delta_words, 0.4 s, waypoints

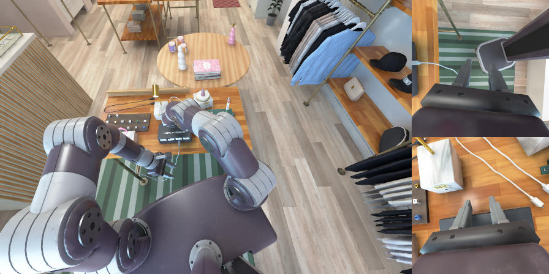R -195 796 593, -5 82 57, 100 0 8, 40. L -161 730 240, 48 88 -4, -9 0 -100, 40. Base. Camera 1669, 0 86 51, 100 0 0

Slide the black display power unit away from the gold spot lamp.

R up 2 away 5 tipnear 1 tipright 1 close 1 L near 1
